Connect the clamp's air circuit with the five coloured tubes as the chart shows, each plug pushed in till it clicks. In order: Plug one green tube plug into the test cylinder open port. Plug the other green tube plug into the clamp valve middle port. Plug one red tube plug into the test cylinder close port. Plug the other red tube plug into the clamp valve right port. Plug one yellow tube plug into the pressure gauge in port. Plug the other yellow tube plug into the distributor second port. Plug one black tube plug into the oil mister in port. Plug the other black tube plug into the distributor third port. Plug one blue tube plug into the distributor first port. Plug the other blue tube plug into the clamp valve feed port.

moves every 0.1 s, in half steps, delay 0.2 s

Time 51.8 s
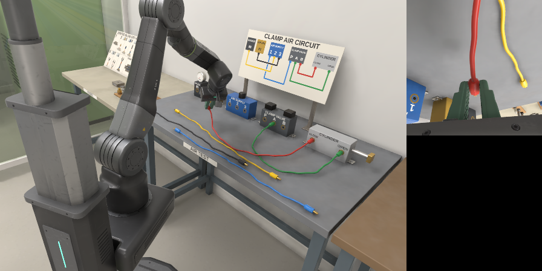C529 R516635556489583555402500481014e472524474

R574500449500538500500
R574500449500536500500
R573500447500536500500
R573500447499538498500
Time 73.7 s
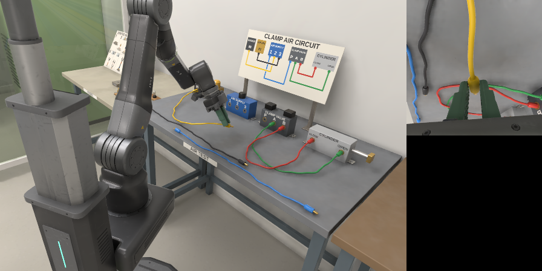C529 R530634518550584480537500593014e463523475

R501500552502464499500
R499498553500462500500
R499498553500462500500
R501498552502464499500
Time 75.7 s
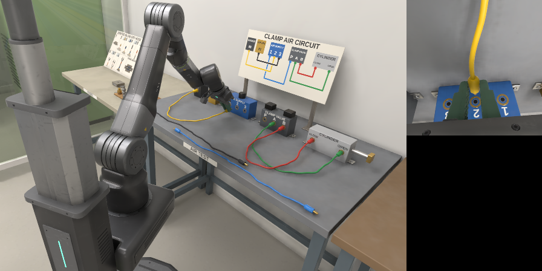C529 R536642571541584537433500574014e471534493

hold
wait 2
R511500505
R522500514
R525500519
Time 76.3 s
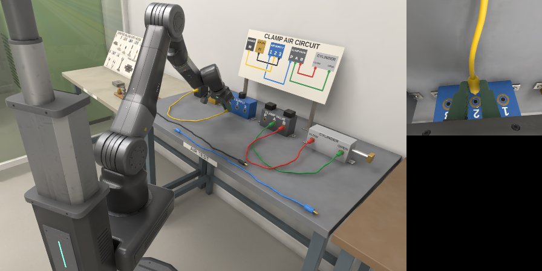C529 R537642572541583537433500574014e472535494

R522498519
R517498515
R514498514
R513496513
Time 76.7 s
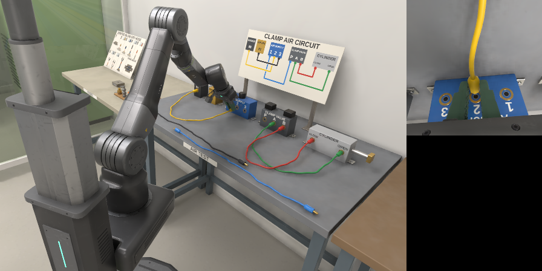C529 R542643576541584537433500574014e474538497

R514498510
R513498513
R513498513
R517498515
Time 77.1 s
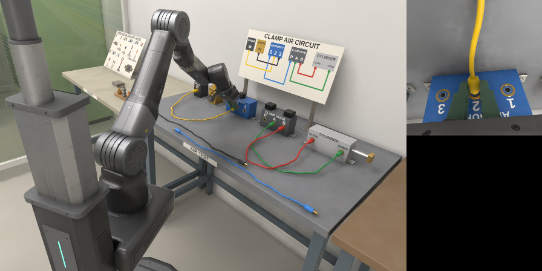C529 R544643578540584536433500574014e475540498

R518498517
R518498517
R517498515
R511498509
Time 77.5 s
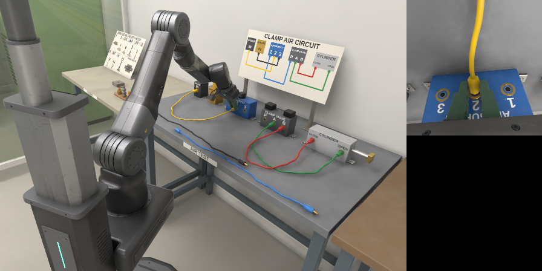C529 R545643578539585535433500575015e476541499

R501500502
R498500497
hold
hold
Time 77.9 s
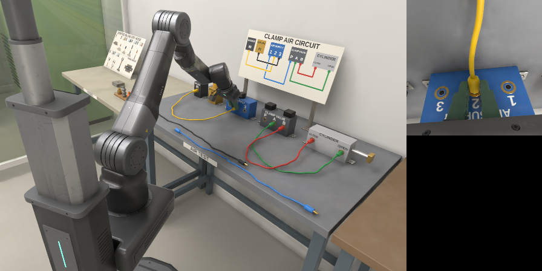C529 R546643579541584537433500574014e476540498

R499500498500500500514
hold
hold
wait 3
R493486493
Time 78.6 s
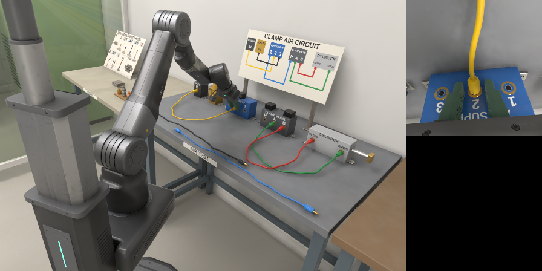C529 R545643579541584537433500574028e476540498

R484470484
R465454480500496500500
R441448479500486500500
R425456488500476500500
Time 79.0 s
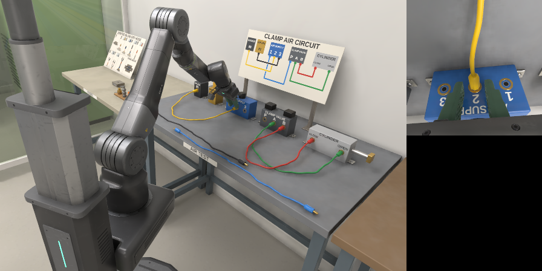C529 R542637576540584537432499574028e473536494

R418476499500468500500
R414494511500464500500
R413500514500464500500
R415500513500462500500
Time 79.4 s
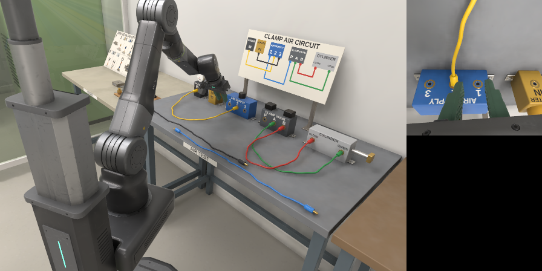C529 R524631576531583546418500557028e465529487

R415498513500462500500
R415498513501462502500
R414500511501462502500
R417500512501462502500
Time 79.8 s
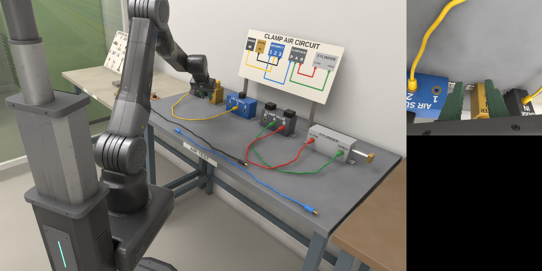C529 R506632579517583553405500531028e459526485

R414498511500462500500
R414498511500462500500
R416500510500462500500
R416500510501462502500
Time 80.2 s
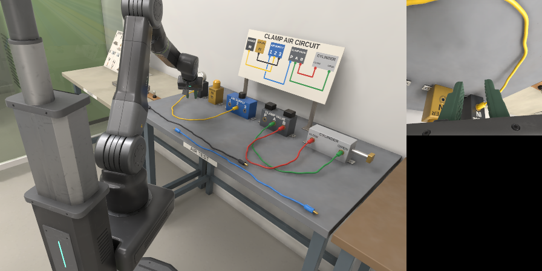C529 R487632582502583556400500503028e455525484

R416498510501462502500
R415498509500462500500
R415500509500462500500
R416500508501462502500
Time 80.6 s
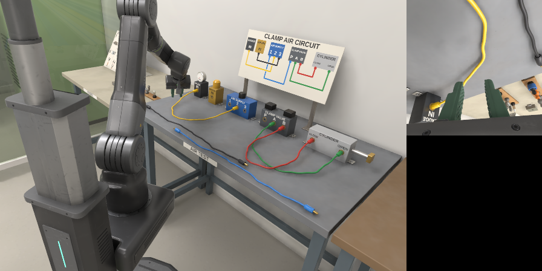C529 R468632585486583554403500474028e451525484

R416500508501462502500
R416500508500462500500
R416500508500462500500
R431514505499468503500
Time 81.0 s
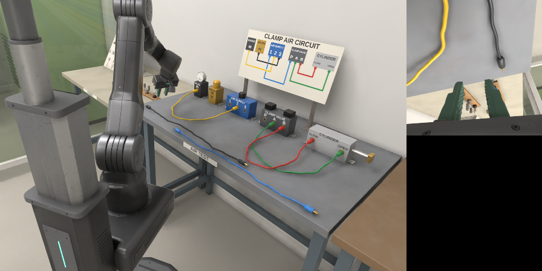C529 R450632587471583548415501448028e447527487

R453534502499478503500
R474536501500488500500
hold
hold
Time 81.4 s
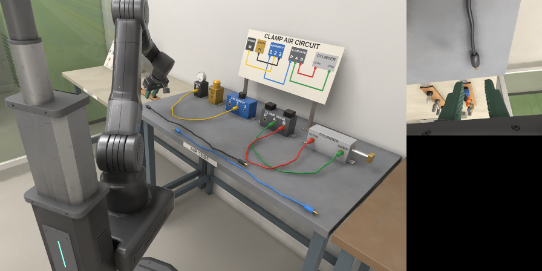C529 R438638589463583542425500434028e445530493

hold
hold
hold
R497518502501498502500
R494536506
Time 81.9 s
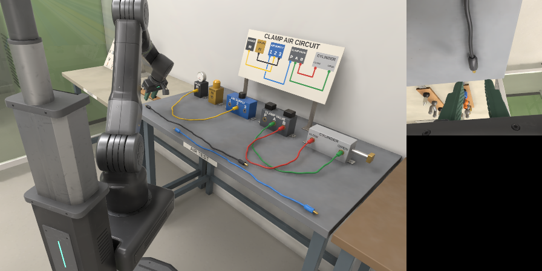C529 R438638588463583542425500433028e445530493

R496546505500498500500
R497544502
R497536499500498500500
R499522498
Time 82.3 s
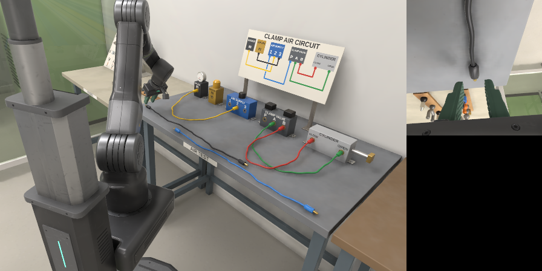C529 R437647590462583541426500432028e445534499

R501510497
hold
hold
R502496499500500500471
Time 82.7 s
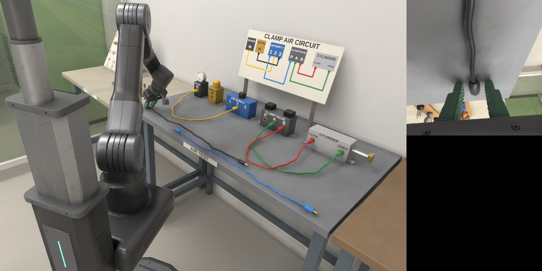C529 R437651590461583541427500432028e445536501

hold
hold
hold
hold
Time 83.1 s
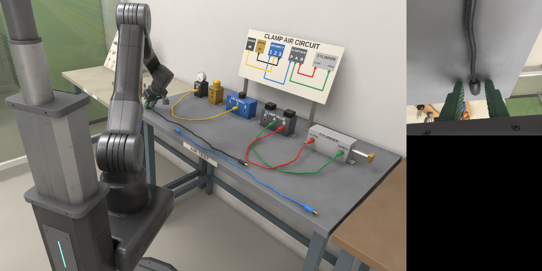C529 R437651590461583541427500432022e445536501

hold
R501496497
R501476497
R502454499500502500500
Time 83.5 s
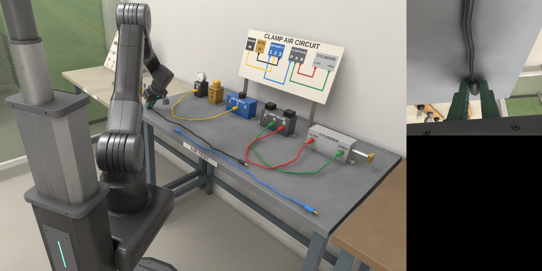C529 R437651590461583541427500432014e445536501

R516436502502512499500
R529432504500522500500
R542448506500530500500
R549472508502536499500
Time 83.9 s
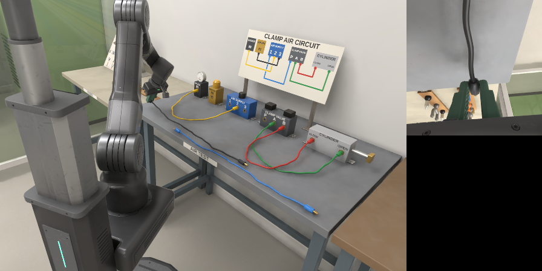C529 R440639591465583544421500438014e445531494

R552488509502538499500
R552496509500536500500
R550500507500536500500
R550500507502538499500
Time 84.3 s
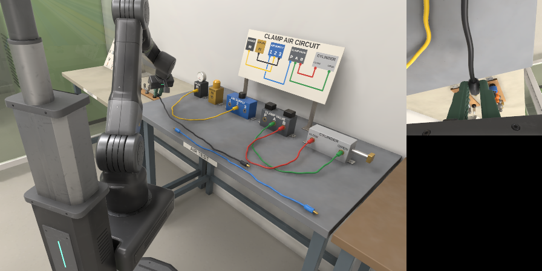C529 R451635593478582552408500462014e446529491

R550498507502538499500
R552498506502538499500
R552500506502538499500
R552500506502538499500
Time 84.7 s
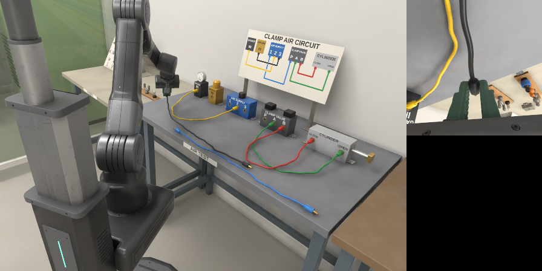C529 R463635595494582557401500490014e446529491

R553500503502538499500
R553498503502538499500
R551498505500538500500
R551500505501538502500
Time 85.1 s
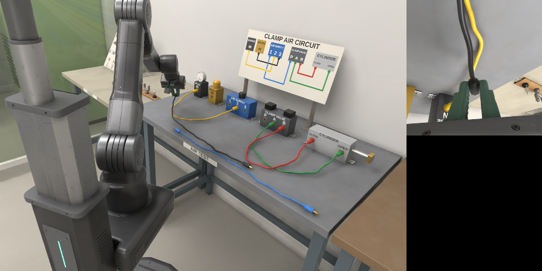C529 R474635596511582557402501518014e447530493

R553500503502538499500
R553498503502538499500
R551498505502538499500
R553500503502538499500
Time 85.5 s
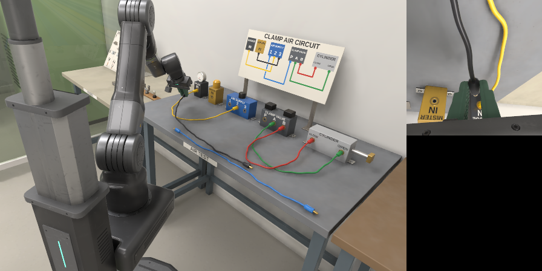C529 R485635598526582551411500545014e449533497

R554504505502538499500
R556508508501536502500
R556520516500528500500
R550528522500518500500
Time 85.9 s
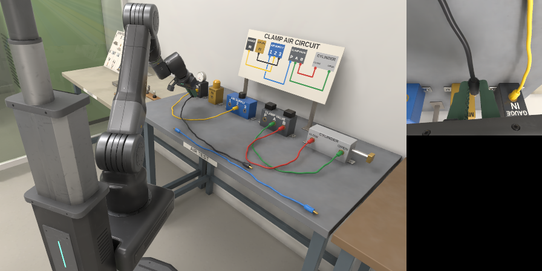C529 R497637599540581543427500568014e452537502

R536528522502510499500
R524522518
R511510509
R503502501
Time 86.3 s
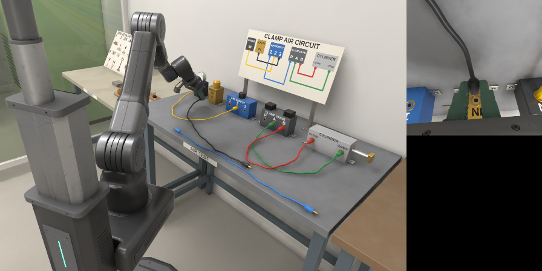C529 R506643604544581539433500575014e456544509

hold
hold
R510496508498500504500
R521496517496500505500
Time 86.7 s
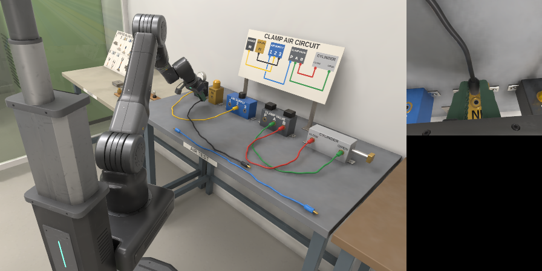C529 R506643604544581539433500574014e456545510

R526498521
R525498519
R520498516500500500500
R516498513
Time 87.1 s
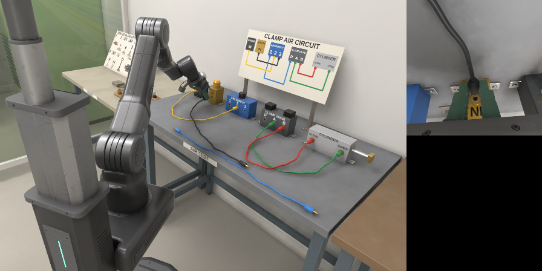C529 R511643609542583538433500574014e459548513

R512498511
R514498510
R516498513
R516498513
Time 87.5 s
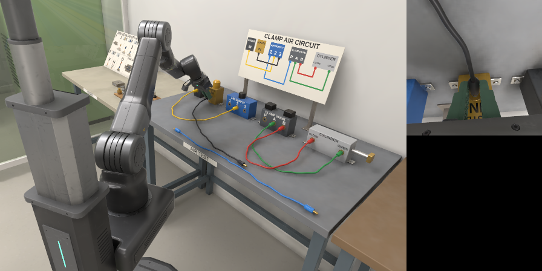C529 R514643611541583537433500574015e460551515

R518498517
R518498517
R516500516
R512498511
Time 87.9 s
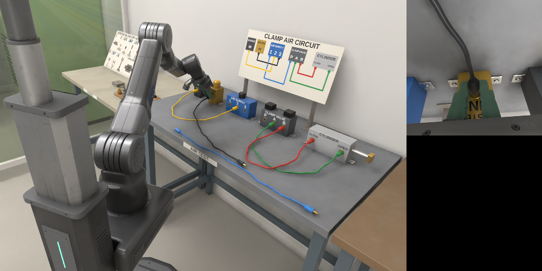C529 R515643612541584536433501575015e461552516

R506498506
R500498500
hold
hold
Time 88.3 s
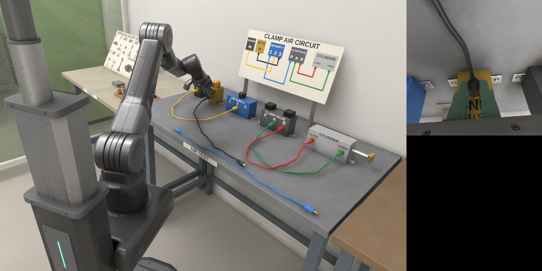C529 R515643612541583537433500574014e461552515

hold
R502498499502500499514
hold
hold
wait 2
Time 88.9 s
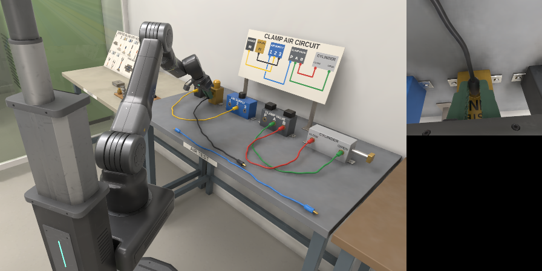C529 R515643612541583537433500574028e461551515

R499498498
R494488494
R486472486
R480454466500504500500
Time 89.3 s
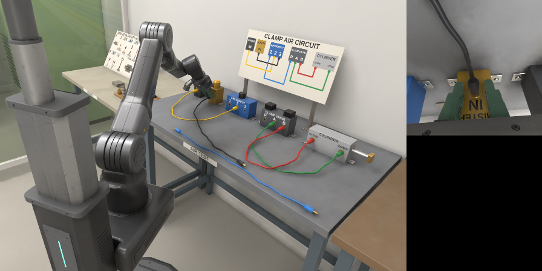C529 R515642612542583537433500574028e460551515

R478446442500510500500
R491456422500520500500
R511476404500530500500
R525492397498536501500
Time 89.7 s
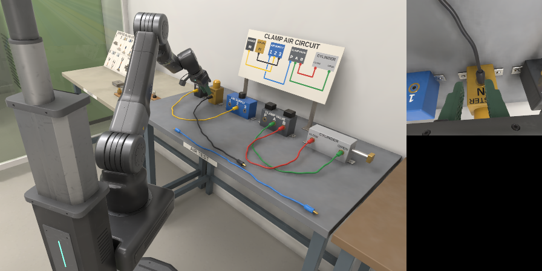C529 R511632601545583534439500580028e457540505

R527498396499538503500
R526500394501538502500
R527500393500538500500
R527500393498538501500
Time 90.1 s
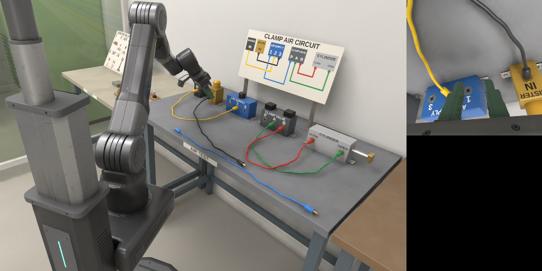C529 R517632578551583521463499593028e458533495

R526500394498538501500
R526498394500538500500
R524498395500538500500
R524498395498538501500
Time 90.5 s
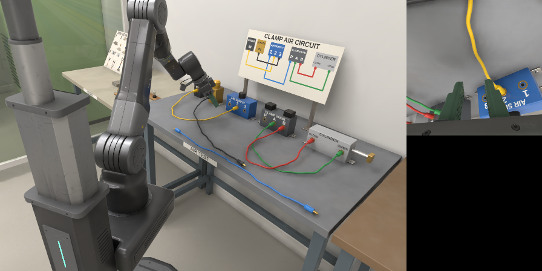C529 R522632555555584506491499600028e459527486

R524500395498538501500
R523500394498538501500
R523498394498538501500
R521498395500538500500
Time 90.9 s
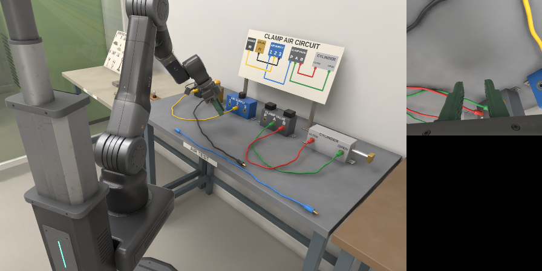C529 R528632532553584490520499598028e461524478

R522498396500538500500
R521500395498538501500
R521500395498536501500
R521498397500536500500
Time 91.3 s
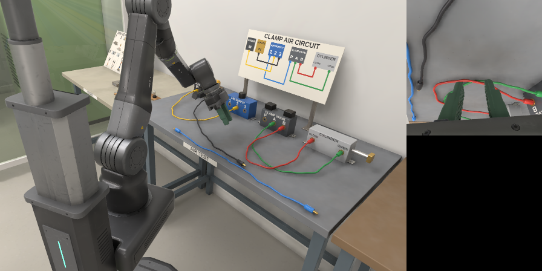C529 R533632509548584475547499588028e463521471

R521498397500538500500
R520500396498538501500
R520502396498538501500
R516514415500532500500
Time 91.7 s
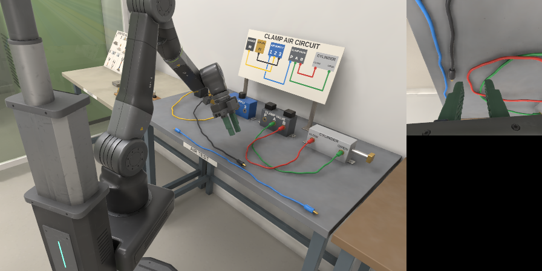C529 R538632486538585463570500572028e466519464

R510534446500520500500
R504536473498510501500
R502518492
R499502498499500498500
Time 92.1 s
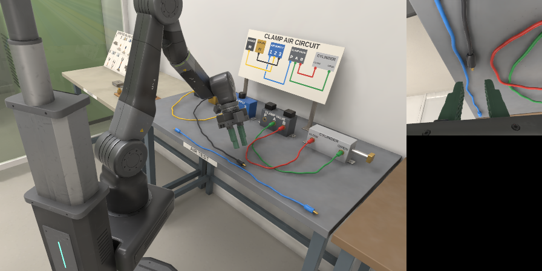C529 R540638473530585457581501559028e472521464

hold
hold
R501518497
R502536492500502500500
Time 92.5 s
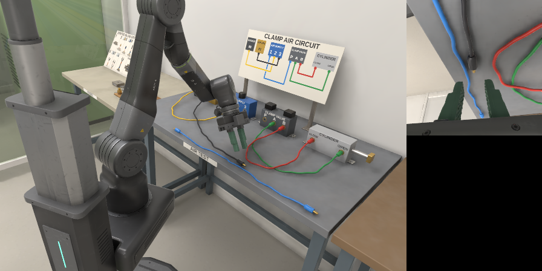C529 R540638473531585457581500558028e472521464

R502544492
R499542496502502499500
R499534498
R499522498
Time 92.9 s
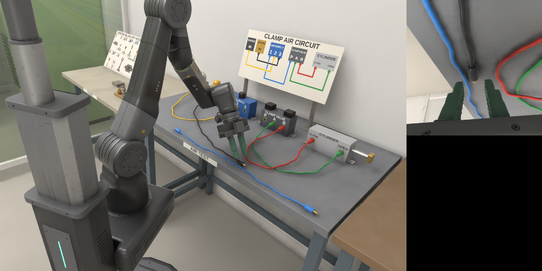C529 R541647472530585456582500557028e478524468

R499510498
hold
hold
R497500499500500500472
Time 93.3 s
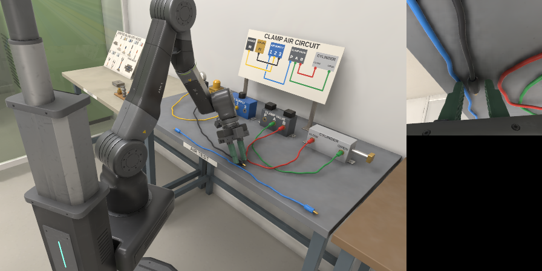C529 R541650472531585456582500557028e479525470

hold
hold
hold
hold
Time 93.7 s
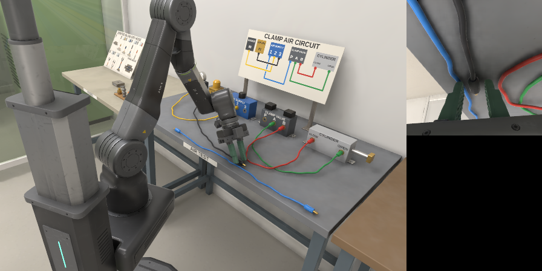C529 R541650472530585456582500557028e479525470

hold
R500496500
R500476500
R499454503500498500500
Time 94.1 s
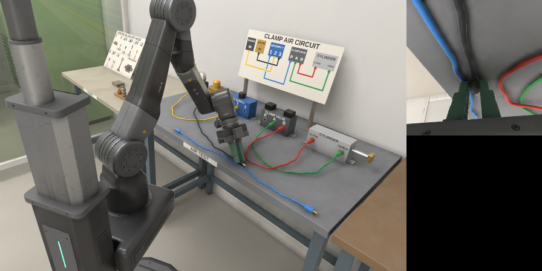C529 R541650472530585456582500557015e479525470

R498436516500490500500
R498430530500482500500
R500448548500472500500
R500472558499466498500
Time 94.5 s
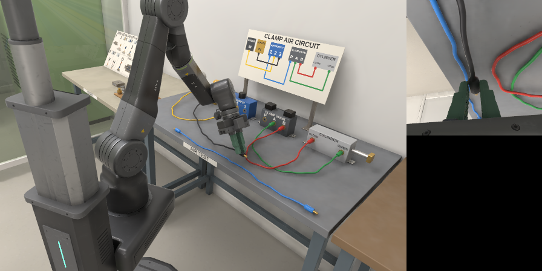C529 R541638475534585459577500563015e471520464

R499490563499462498500
R500498565502462499500
R500500562502464499500
R499500563500462500500
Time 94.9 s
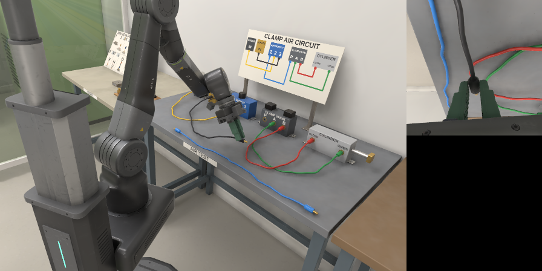C529 R541634489544584469558500582015e467520465

R499500563500462500500
R499500563502464499500
R497500564502462499500
R496500563500462500500
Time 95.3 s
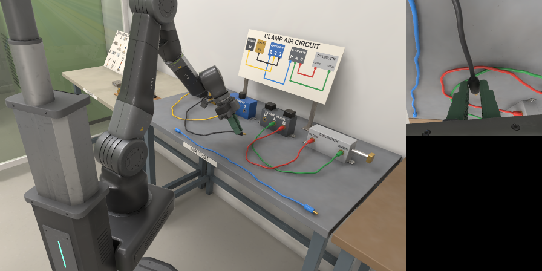C529 R541634503551584482533500595015e466520467

R496498563500464500500
R497500564503464501500
R497500564502462499500
R496498563502462499500
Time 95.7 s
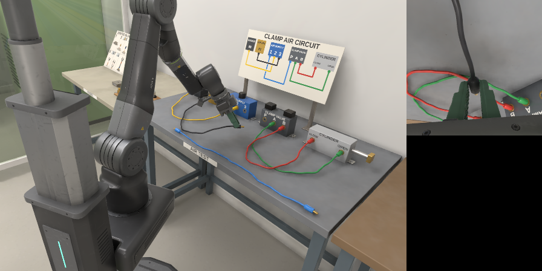C529 R541635517554584498505500600015e466521470

R494498564500462500500
R494500564500462500500
R496500563502464499500
R495498561502464499500
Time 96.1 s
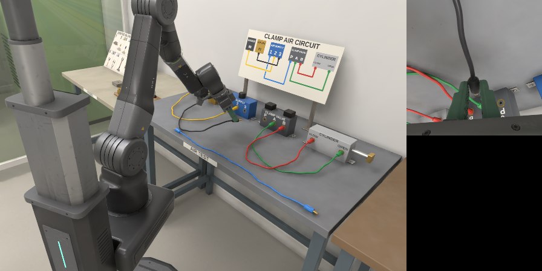C529 R540635532553584513476500597015e467523474

R493498562500462500500
R494500564500462500500
R495504565502464499500
R501508567502466499500
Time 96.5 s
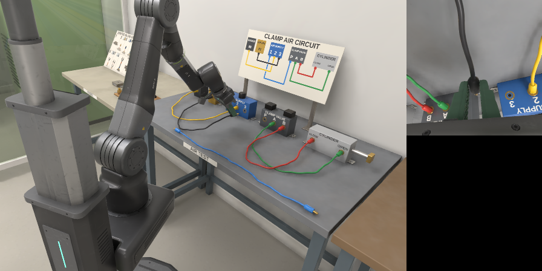C529 R539635546547584527450500586015e468525478

R513520559500474500500
R523528549500484500500
R523528535500492500500
R518520519
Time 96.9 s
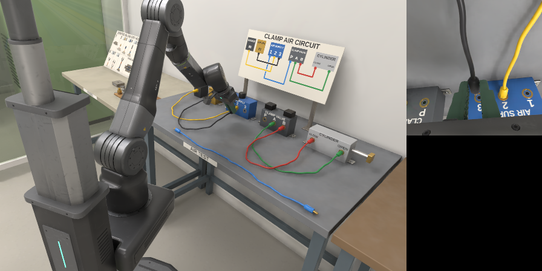C529 R542639559541583536434500575015e472530486

R509510506
hold
hold
R499498498
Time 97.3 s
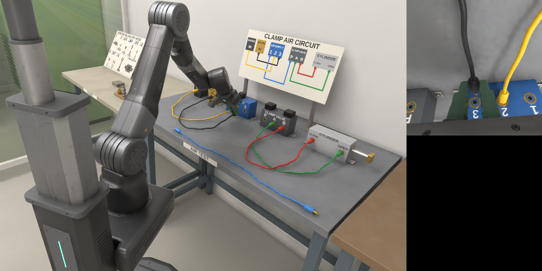C529 R544643562541583537433500574015e475533489

R500498500
R512498507502500499500
R523498513503500498500
R527498518
R524498518
